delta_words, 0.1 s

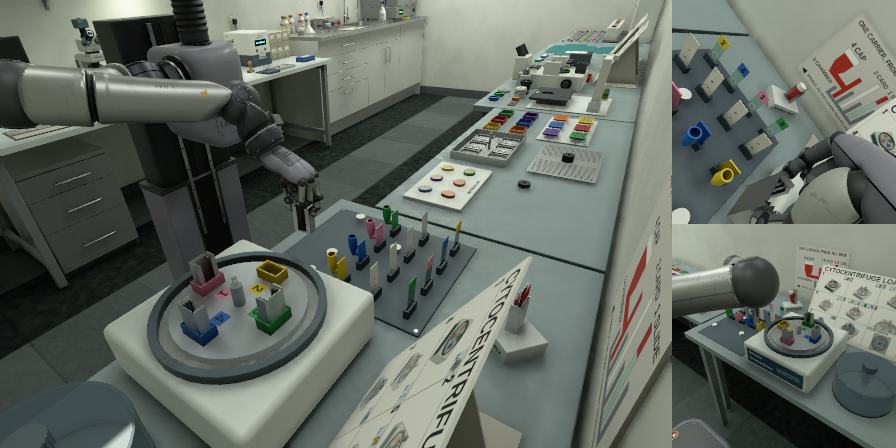R -74 325 586, 0 100 0, 86 0 -51, 18, tips 13 18 104, 13 59 105, 6 38 53, -8 35 47. Base. Camera 489, -3 52 85, 100 5 0

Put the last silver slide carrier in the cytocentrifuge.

R left 26 up 14 near 64 cw 3 close 16t501518496i502482495m500500500r500501499 B500500500
